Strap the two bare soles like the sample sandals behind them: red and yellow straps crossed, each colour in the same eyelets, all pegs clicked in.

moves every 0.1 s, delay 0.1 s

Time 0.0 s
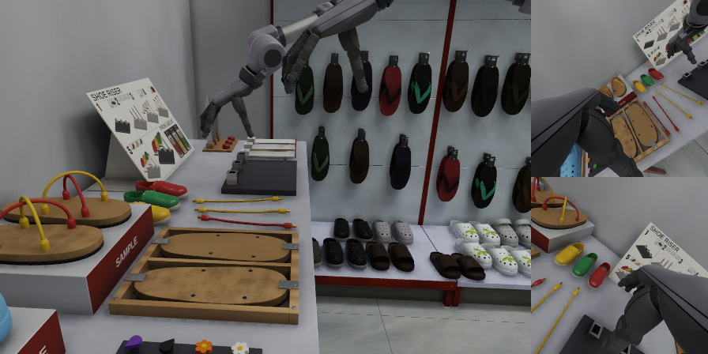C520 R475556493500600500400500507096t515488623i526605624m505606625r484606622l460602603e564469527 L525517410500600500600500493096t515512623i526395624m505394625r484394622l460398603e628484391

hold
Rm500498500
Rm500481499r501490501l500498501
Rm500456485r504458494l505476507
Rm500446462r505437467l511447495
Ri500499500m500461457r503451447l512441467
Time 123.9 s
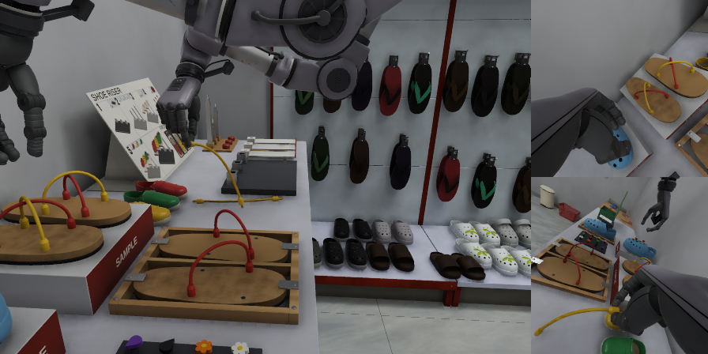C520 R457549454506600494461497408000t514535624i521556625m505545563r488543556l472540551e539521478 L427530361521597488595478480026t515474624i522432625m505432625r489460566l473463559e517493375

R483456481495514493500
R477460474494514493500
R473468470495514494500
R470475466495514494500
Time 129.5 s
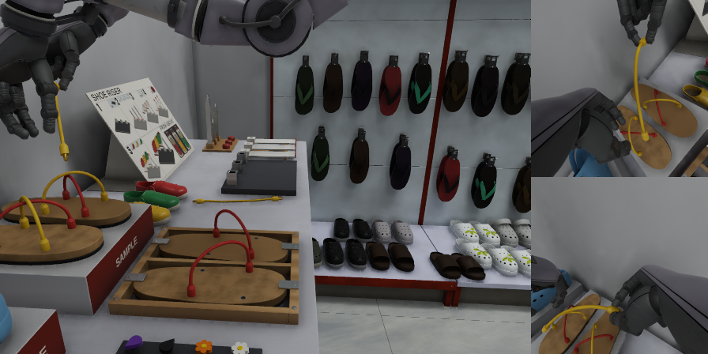C520 R402519432513585449402504483000t516535624i521556625m505545563r488543555l472540551e500481470 L415530392519597486593478471026t515474624i522432625m505432625r489460566l473463559e505493397

hold
hold
hold
hold
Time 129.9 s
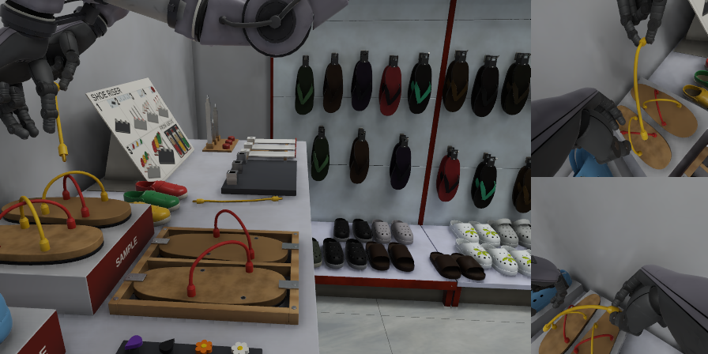C520 R402519432513585449402504483000t516535624i521556625m505545563r488543555l472540551e500481470 L415530392519597486593478471026t515474624i522432625m505432625r489460566l473463559e505493397

L505505505498500498500
L509511510496499497500
L511516513495499496500
Rt503517494 L510517511496499496500t500499500i500501500m500502500
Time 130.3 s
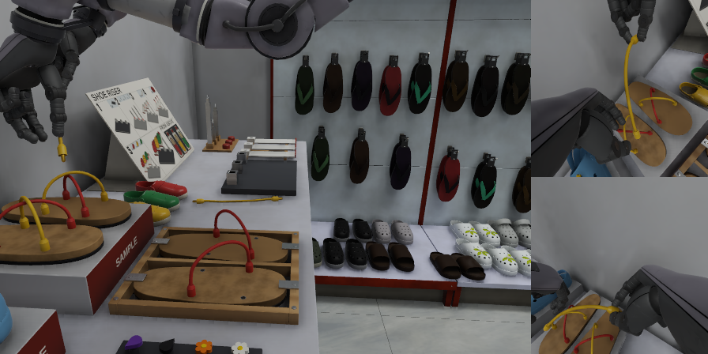C520 R402519432513585449402504483000t516535624i521556625m505545563r488543555l472540551e500481470 L417533395522596483593474473026t515474624i522432625m505432625r489460566l473463559e506494399

L507513508498500497500t500496500i500504500m500505500
L504508504499500499500i499508500m500505500
Lt500496500i500504500m500505500
L500501501t500496500i500505500m500505500
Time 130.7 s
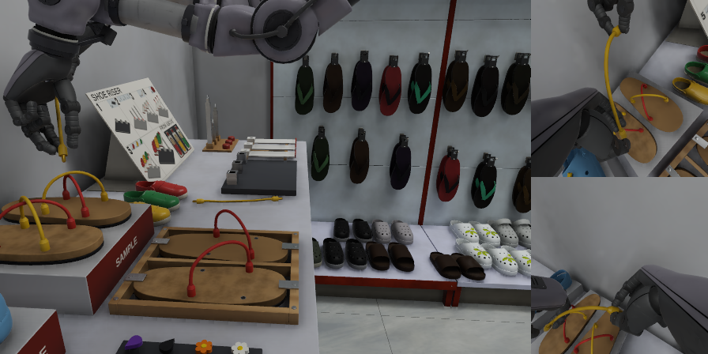C520 R402519432513585449402504483000t515535624i521556625m505545563r488543555l472540551e500481470 L420538397526595480592470474018t515470624i522438625m505437625r489460566l473463559e508495403

hold
Lt500496500
Lt501497499i500502499m500502499
Lt501490497i500505498m500506497r500499498l500499498
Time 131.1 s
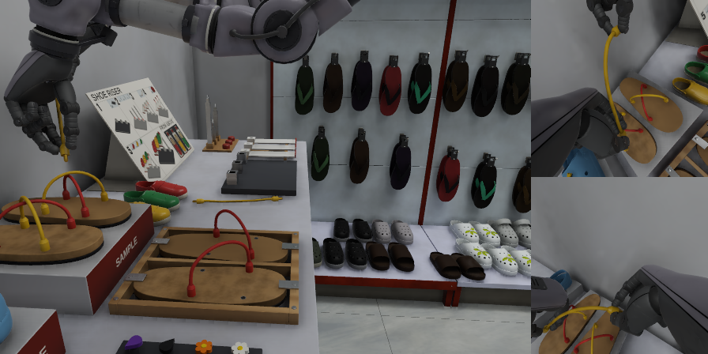C520 R402519432513585449402504483000t514535624i521556625m505545563r488543555l472540551e500481470 L420538397526595480592470474010t515466624i521441625m505441625r489460566l473463559e508495403

Lt500499500i500503500m500503500r500500501l500500501
Lt500501500i500499500m500499500r500500501l500500501
Lt501490497i500504498m500504498r500500499l500500499
Lt503479491i499509496m500509495r500500497
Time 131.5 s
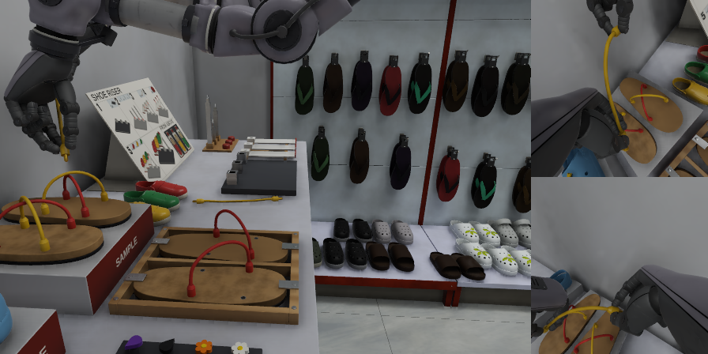C520 R402519432513585448402504483000t514535624i521556625m505545563r488543555l472540551e500481470 L420538397526595480592470474008t515465624i521442625m505443625r489460566l473463559e508495403

Lt503475489i499512495m500511494r500500497l500500497
Lt503478490r500500497
Lt503478491i499512496r500500497l500500498
Lm500512495r500500497l500500498
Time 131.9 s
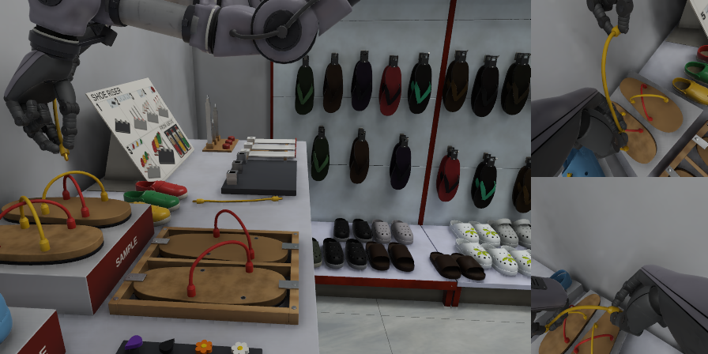C520 R402519432513585448402504483000t514535624i521556625m505545563r488543555l472540551e500481470 L420538397526595480592470474003t515461622i521442624m505444624r489460562l473462556e508495403

Lt503478490m500512494r500500497l500500498
Lt503477490i499514495m500513494r500499497l500499498
hold
Lr500499498l500499498
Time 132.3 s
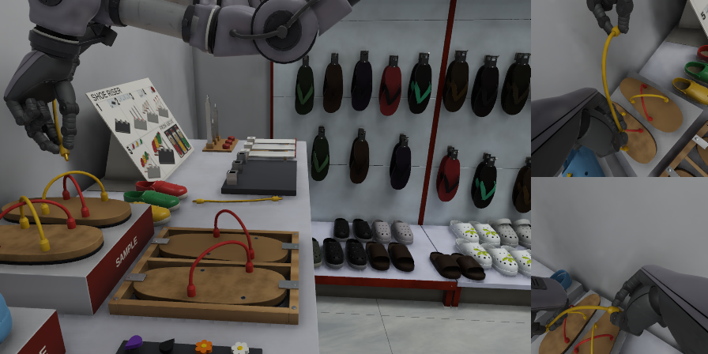C520 R402519432513585448402504483000t514535624i521556625m505545563r488543555l472540551e500481470 L420538397526595480592470474003t515461623i521442625m505444625r488459558l473462553e508495403

Rt504512496i499488495
R500501500t501504499i499496499 L500499500
Rt500499500i500501500 L500498500m500514493r500498499l500499499
R500502500 L500498500
L501499500500499500500
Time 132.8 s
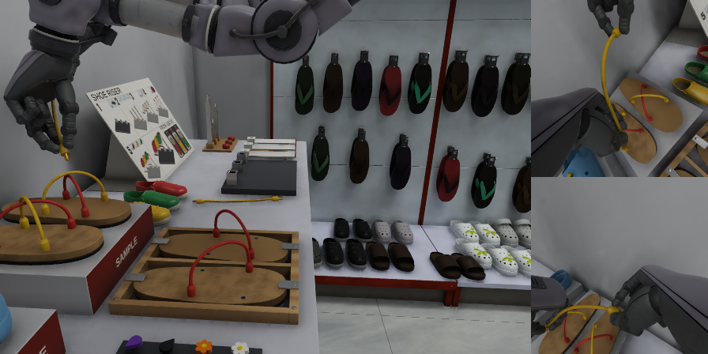C520 R402519432513585448402504483002t514534624i521557626m505545563r488543555l472540551e500481470 L420538397526595480592470474002t515461623i521442625m505444625r488458556l472461552e508495403

R501499503t500499500i500501500 L506502496501496502500
R502498507t500497500i500503500 L513506490502491504500
R506502511499499501500t500494500i500506500m500499503r500499503l500499502 L526514481503487505500
R510508513498497501500t501496500m500499506r500497506l500499504 L535519475504485506500
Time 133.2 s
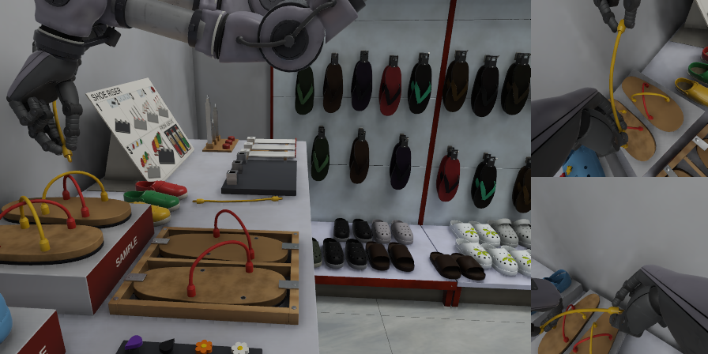C520 R402519434513585448402504483005t514532624i521559625m505545563r488543555l472540551e501482471 L423539396524596483594473481002t515461623i521442625m505444625r488457556l472460551e512500403

R512513512497496502500m500500506r500497506l500499504 L542522472504484506500
R512515511497495503500m500500506r500499506l500499505 L543522471504484506500
R511515510497495503500m500500505r500500505l500499504 L544523472504484507500
R510515509497495502500m500500504l500499504 L544523473504484507500
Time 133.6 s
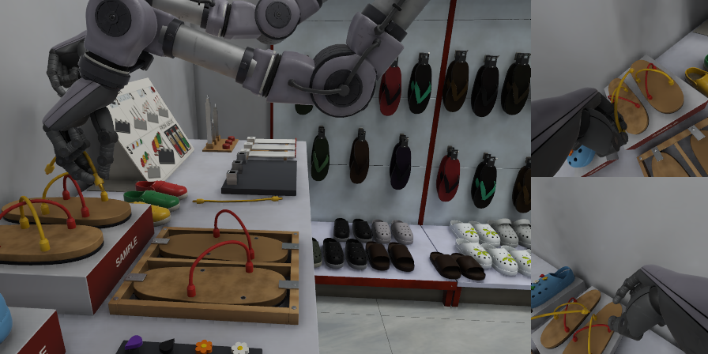C520 R407524439513583446403501477011t515528624i522564625m505544570r489540562l473538556e505491474 L440548384517598494599483502002t515461623i521442625m505444625r488457556l472460551e532516398

R511516509497495502500 L546524474504484506500
R511517509496495503500 L546524475504484506500
R511517508496494503500m500500501 L547524479504484506500
R511517508497494503500 L549525483504484506500
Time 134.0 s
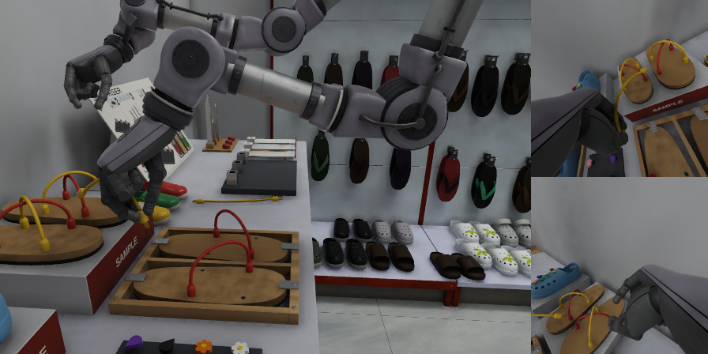C520 R412530443514581443405496470011t515528624i522564625m505544574r489540566l473537560e509497479 L459558374507600503597492525002t515461623i521442625m505444625r488457556l472460551e556526392

R510516508497495502500 L550525490504484507500
R510517508496495502500 L549526496504484507500
R510517508496495503500 L545531501504484506500
R510516507497496503500 L536534502504484506500
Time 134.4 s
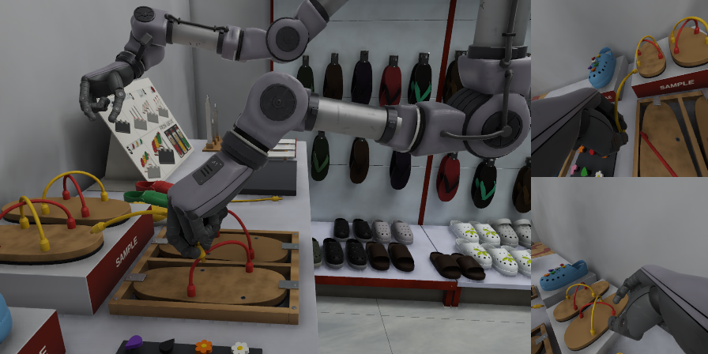C520 R416538446516579440408490462011t515528624i522564625m505544574r489540566l473537560e511501484 L480569369495599510588500548002t515461623i521442625m505444625r488457556l472460551e584528391

R507512505497496502500 L522529501503486506500
R505509504498496502500 L510521500502489505500
R501503502499498501500 L502510500501494503500
hold
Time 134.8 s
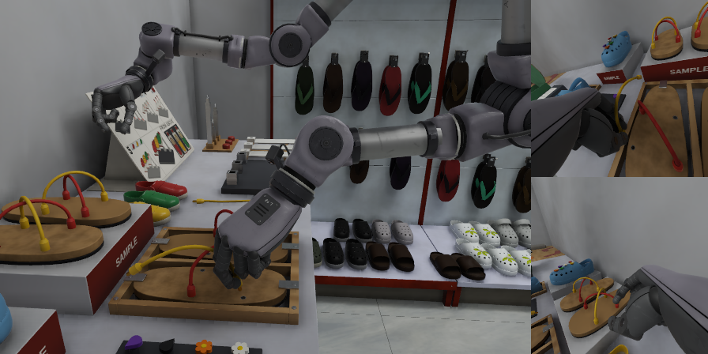C520 R420543448517577438411485457011t515528624i522564625m505544574r489540566l473537560e513503488 L491581370484598513576504565002t515461623i521442625m505444625r488457556l472460551e596525394

hold
R500500500 L499500500
hold
hold
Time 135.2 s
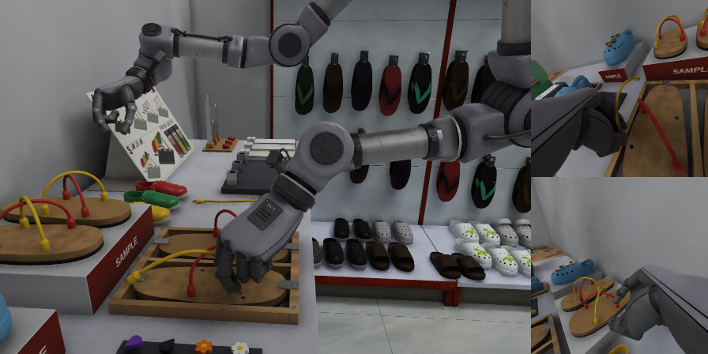C520 R420543448517576438411485457011t515528624i522564625m505544574r489540566l473537560e513503488 L491582370483598513575504566002t515461623i521442625m505444625r488457556l472460551e597525394

hold
hold
hold
R500500499
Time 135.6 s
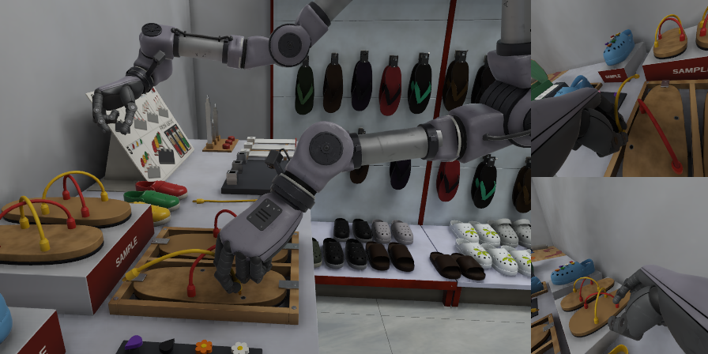C520 R420543448517577438411485457011t515528624i522564625m505544574r489540566l473537560e513503488 L490582370483598513575504566002t515461623i521442625m505444625r488457556l472460551e596525394

R500500498
hold
hold
hold
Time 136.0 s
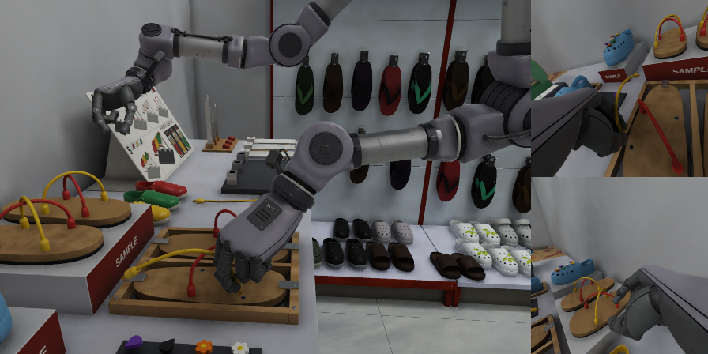C520 R420544448517576438411485457011t515528624i522564625m505544574r489540566l473537560e513503488 L490582370483598512575504566002t515461623i521442625m505444625r488457556l472460551e596525394

hold
L503501502498500505500
L507503504495500510500
L510505507494500511500
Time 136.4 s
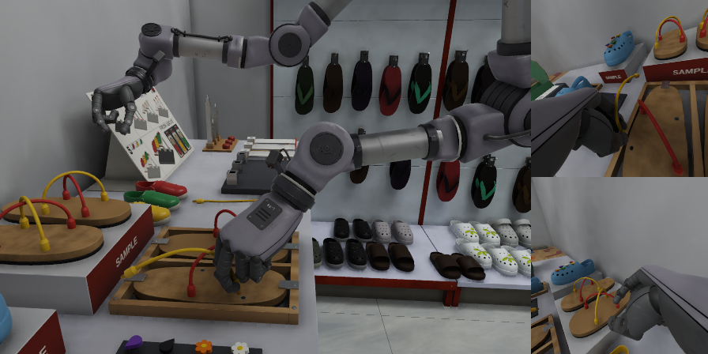C520 R420543448517576438411485457011t515528624i522564625m505544574r489540566l473537560e513503488 L490582370480597511575507566002t515461623i521442625m505444625r488457556l472460551e598524395

L508504507495501511500
L503504505497501508500
L501505501
L500505500
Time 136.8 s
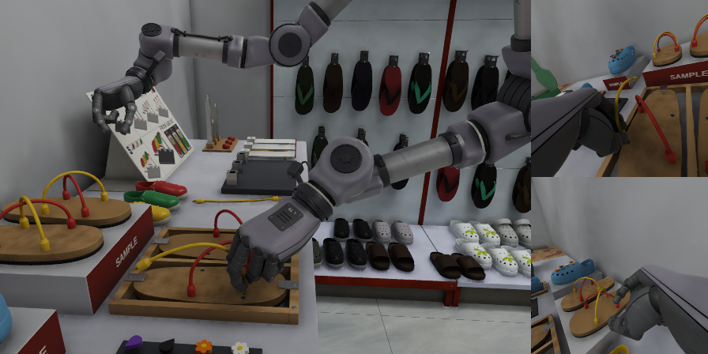C520 R420544448517576438411485457011t515528624i522564625m505544574r489540566l473537560e513503488 L493583372467594504573523564002t515461623i521442625m505444625r488457556l472460551e604522396

L500505500
L500505500
L501505500
L501504500
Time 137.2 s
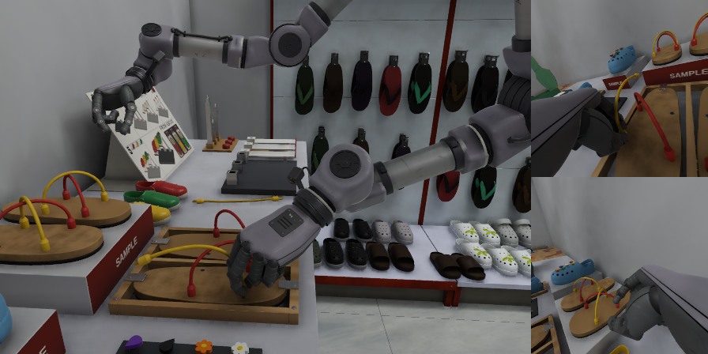C520 R420543448517576438411485457011t515528624i522564625m505544574r489540566l473537560e513503488 L493585372466594504573523564002t516460623i521442625m505444625r488457556l472460551e604522395

hold
hold
hold
L501502501
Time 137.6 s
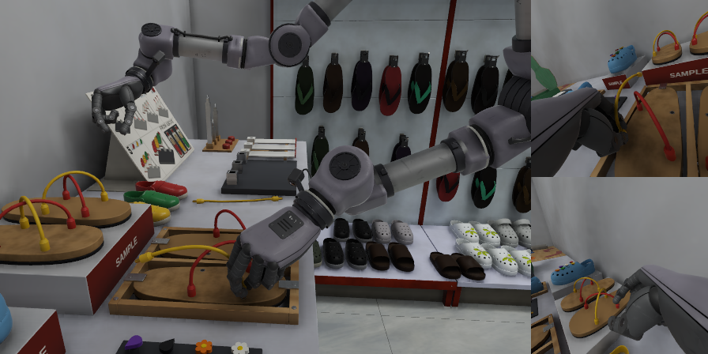C520 R420543448517576438411485457011t515528624i522564625m505544574r489540566l473537560e513503488 L493586372466594504573524564002t516460623i521442625m505444625r488457556l472460551e604522395

hold
Lt504471485i499518492m500516491
L501503501t504470484
L502505501500500499500m500517490
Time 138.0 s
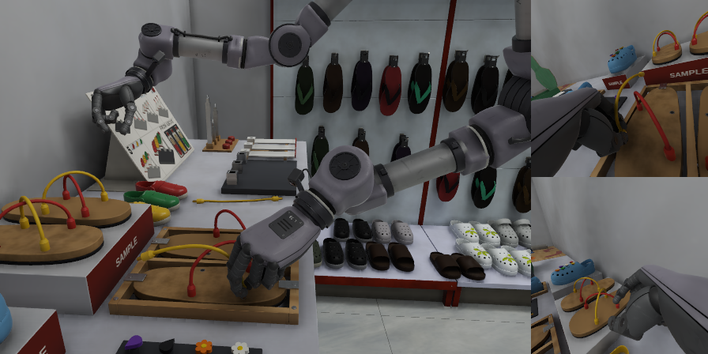C520 R420543448517576438411485457011t515528624i522564625m505544574r489540566l473537560e513503488 L493586372466594504573524564002t516460623i521442625m505444625r488457556l472460551e604522395

L503507501i498519492
L504509501
L505512501501500498500
L505514502
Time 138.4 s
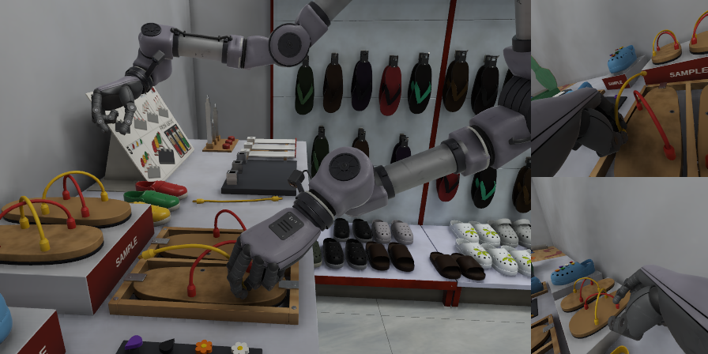C520 R420543448517576438411485457011t515528624i522564625m505544574r489540566l473537560e513503488 L493586372466594504573524564001t516459622i521442625m505444625r488457556l472460551e604522394

L506515502
L507515502
hold
hold
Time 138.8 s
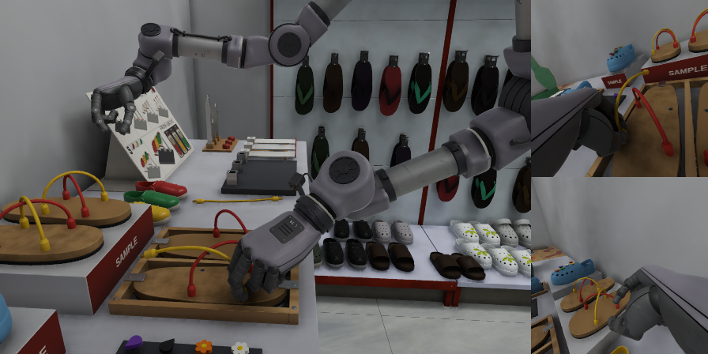C520 R420543448517576438411485457011t515528624i522564625m505544574r489540566l473537560e513503488 L493588372466594504573524564002t516459622i521441625m505444625r488457556l472460551e604522394

hold
hold
L505511501
L503506500
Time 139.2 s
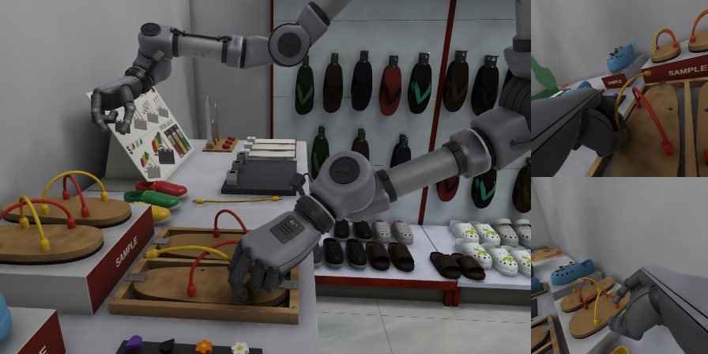C520 R420543448517576438411485457011t515528624i522564625m505544574r489540566l473537560e513503488 L493588372466594504573524564002t516459622i521441625m505444625r488457556l472460551e604522394

L501500500501500499500
L500497500
L499496499
hold
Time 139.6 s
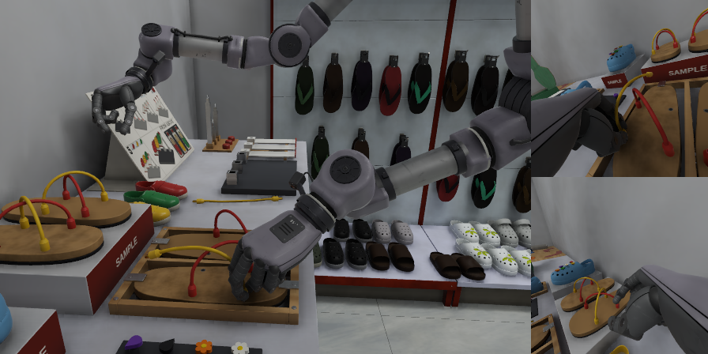C520 R420544448517577438411485457011t515528624i522564625m505544574r489540566l473537560e513504488 L494587372466594505573523564002t516459622i521442625m505444625r488457556l472460551e604523394

hold
L499498500
hold
hold
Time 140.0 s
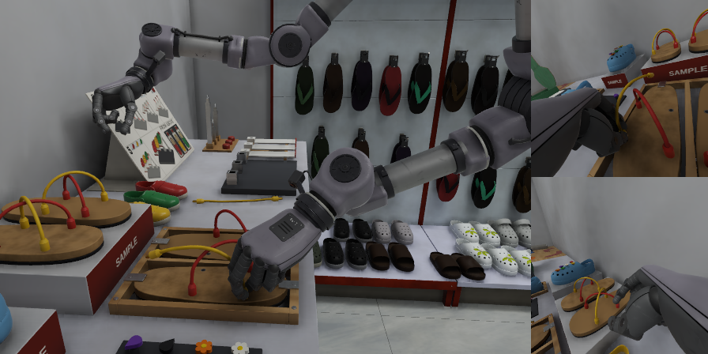C520 R420543448517577438411485457011t515528624i522564625m505544574r489540566l473537560e513503488 L493587372467594505573523564002t516460622i521442625m505444625r488457556l472460551e604523394

hold
hold
hold
hold
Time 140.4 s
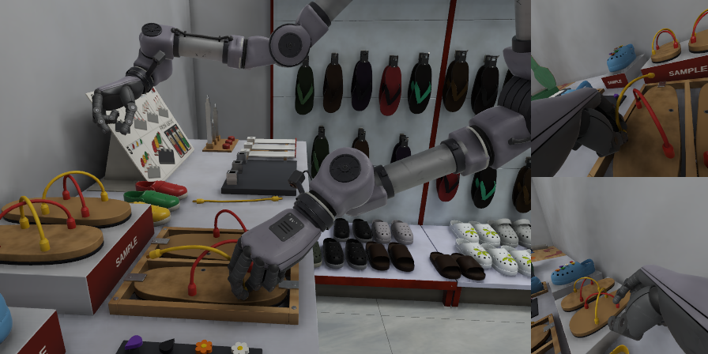C520 R420543448517576438411485457011t515528624i522564625m505544574r489540566l473537560e513503488 L493587372467594505573523564002t516460622i521442625m505444625r488457556l472460551e604523394

R500500500 Lt504470485m500518490
R505501501499502503500 Lt503474488i499516493m500515492r500501501
R511503502499503506500 L501499500t501490496i500505497m500503496r500502504l500501504
R519505502499505508500 Lt500508501i501493500m500491500r501504507l500500506
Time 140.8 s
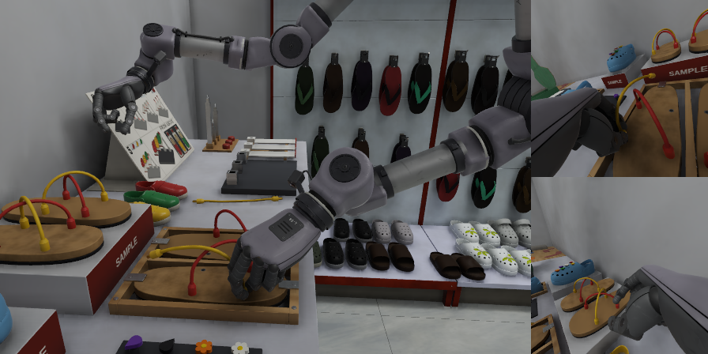C520 R421543448515577437411483458011t515528624i522564625m505544574r489540566l473537560e515505488 L493587372467594505573523564002t515461623i521443625m505445625r488457556l472460551e604523394

R524504502498506510500 L501497499t500514501i501490500m500488500r500502507l500500506
R527506502497506511500 L504491496t500515501i501490500m500488501r500501506l500501504
R527506503497506511500 L507484494t499508501i500495500m500495500l500502503
R527506503498506510500 L504472494497506502500m500499500
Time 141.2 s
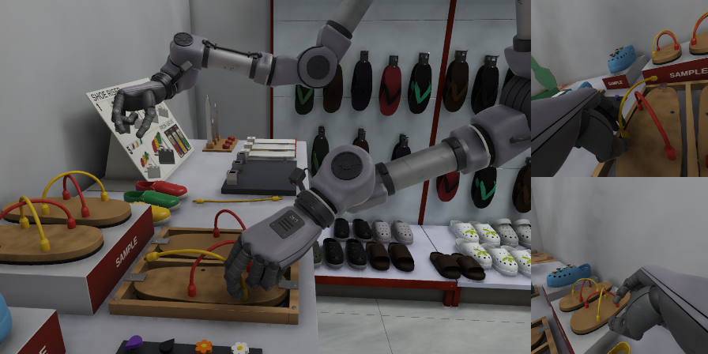C520 R430545449499576435411470466011t515528624i522564625m505544574r489540566l473537560e532517486 L494585371466594505573523564024t516472624i522433625m505433625r489460564l473461558e605522394

R526506504498506510500 L499463496493512505500
R526507507499506511500 L493458499491517509500t500499500
R525508511499506511500 L489460503490520510500
R526509510499506510500 L487461504489521510500
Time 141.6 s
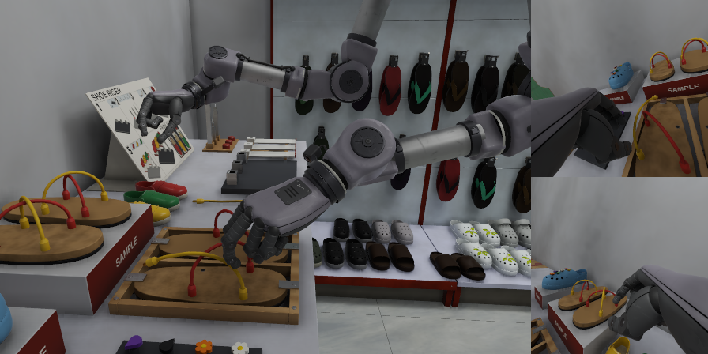C520 R441548451481573434414455475011t515528624i522564625m505544574r489540566l473537560e550525485 L493570370460592503580533549028t515475625i522432625m505432625r489460566l473463560e611520393

R526508506499505510500 L486462505488521510500
R526506502498505511500 L484461505488521511500
R526506501497505511500 L481459507488522512500
R526505499497505510500 L480460507488522512500
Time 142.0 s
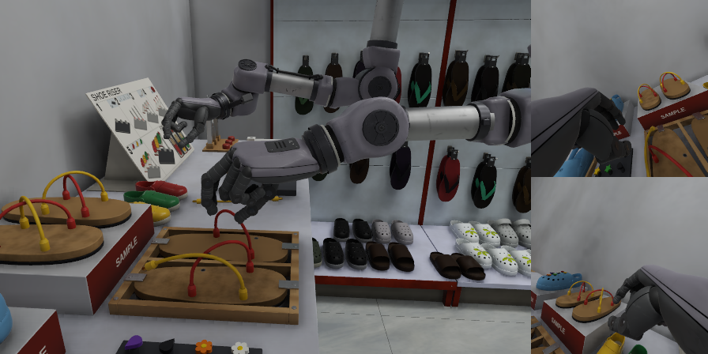C520 R451551455464567435421441483011t515528624i522564625m505544574r489540566l473537560e567528486 L487552372447585502584552515027t515474624i522432625m505432625r489460566l473463560e612520388

R526504497496506510500 L480462507489522511500
R525504496496506511500 L477466507489522511500
R525504497496506511500 L474472506489522511500
R524505500497506510500 L472491505489522510500
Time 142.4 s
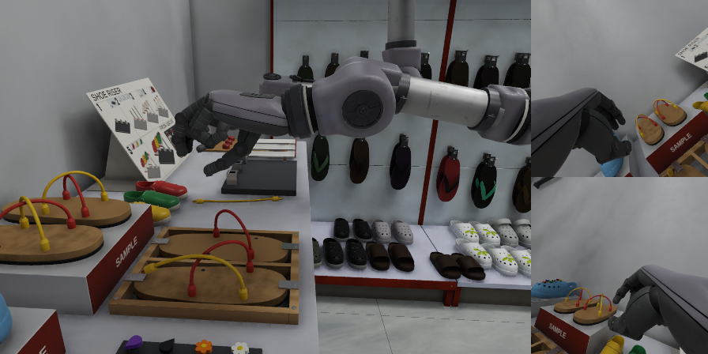C520 R462552454448557436430429493011t515528624i522564625m505544574r489540566l473537560e582527486 L477535375435575508573565479027t515474624i522432625m505432625r489460566l473463560e606521371

R523506501498505510500 L473511502489521510500
R521506502498504509500 L479524499490519509500
R518504502498504508500 L488529496492516507500
R517504502498504507500 L493532494492515507500
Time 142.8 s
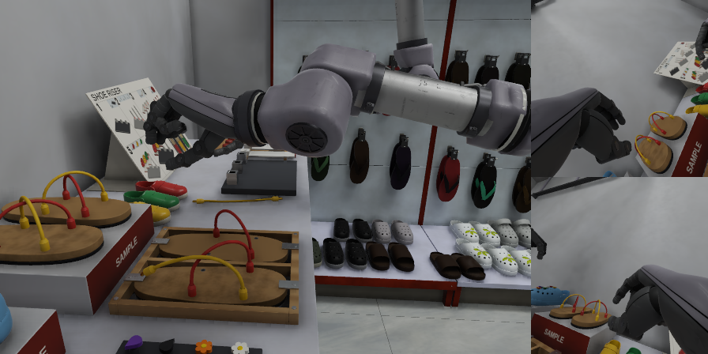C520 R472554454435547440441419501011t515528624i522564625m505544574r489540566l473537560e592526492 L466536377428567517551569448027t515474624i522432625m505432625r489460566l473463560e593518349

R514503501498503507500 L495536493491516507500
R511502501498503507500 L494539493490518508500
R507501502499502505500 L495542492490521510500
L497544492489522510500
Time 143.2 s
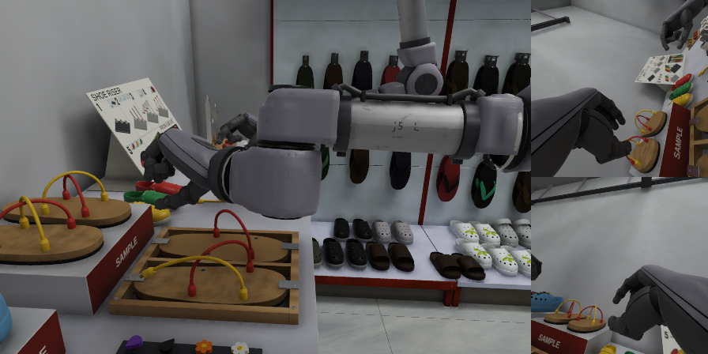C520 R478555455427538443450414506011t515528624i522564625m505544574r489540566l473537560e596525496 L463551375425561526528565429027t515474624i522432625m505432625r489460566l473463560e582515339

R500500500500500501500 L498539494490520509500
L498529496492517507500
L500517497494511504500
L501508499497505501500
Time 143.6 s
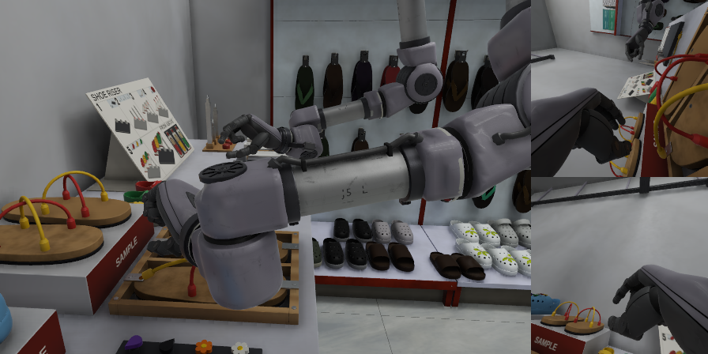C520 R478555455426536443452413507011t515528624i522564625m505544574r489540566l473537560e596525496 L462566373426554540496556417027t515474624i522432625m505432625r489460566l473463560e566517343

L501502500
hold
hold
hold
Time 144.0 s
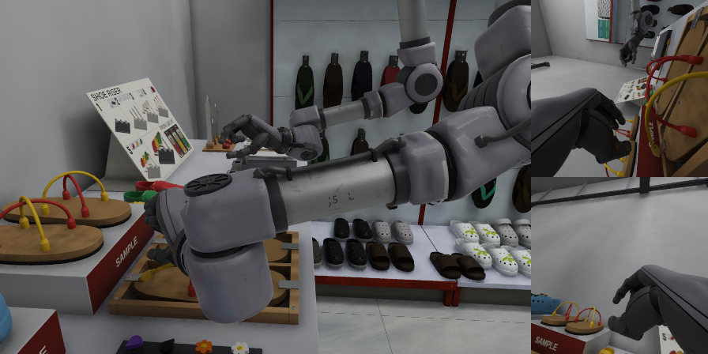C520 R478555455426536443452413507011t515528624i522564625m505544574r489540566l473537560e596525496 L462568373427555542492553416027t515474624i522432625m505432625r489460566l473463560e563517344

hold
hold
hold
hold
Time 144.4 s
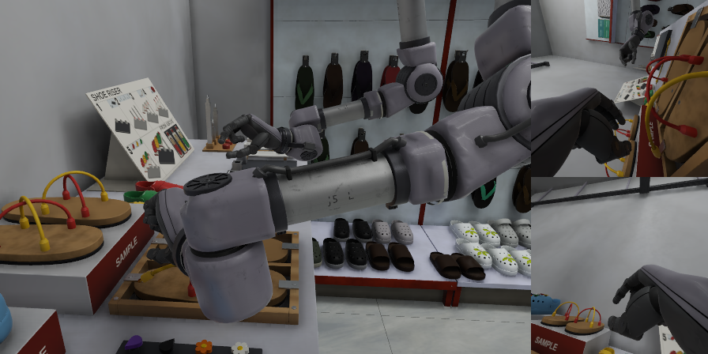C520 R478555455426536443452413507011t515528624i522564625m505544574r489540566l473537560e596525497 L462568373427555542492553416027t515474624i522432625m505432625r489460566l473463560e563517344

hold
hold
hold
hold
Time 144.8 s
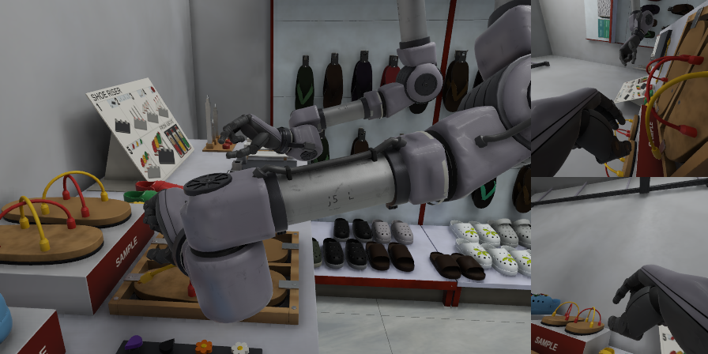C520 R478555455426536443452413507011t515528624i522564625m505544574r489540566l473537560e596525497 L462568373427555542492553416027t515474624i522432625m505432625r489460566l473463560e563517344

hold
hold
hold
hold
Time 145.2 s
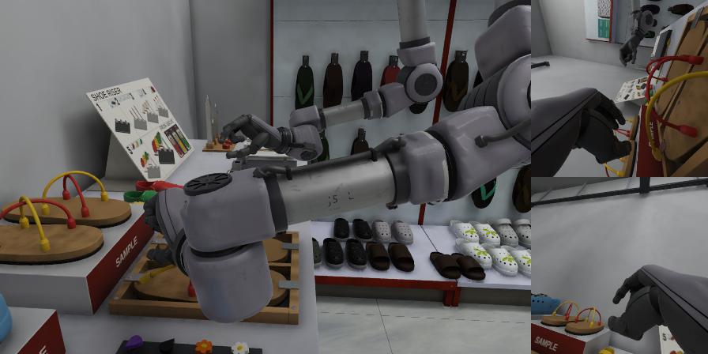C520 R478555455426536443452413507011t515528624i522564625m505544574r489540566l473537560e596525497 L462568373427555542492553416027t515474624i522432625m505432625r489460566l473463560e563517344

hold
L497508498498499498500
L494515496496498495500
L491519497495497493500
